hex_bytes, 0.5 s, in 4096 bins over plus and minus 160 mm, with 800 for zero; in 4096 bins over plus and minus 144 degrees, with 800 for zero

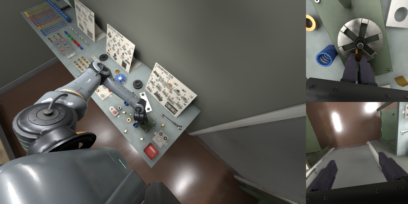R 495 319 -273, 0 100 0, -71 0 71, 94. L -88 870 160, 0 100 1, 97 0 26, 11. Base. Head 45 69. Camera 930, 0 93 36, 100 0 0

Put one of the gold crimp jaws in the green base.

8008008008008008000007FD7FE83F800800800B9B800800800800800
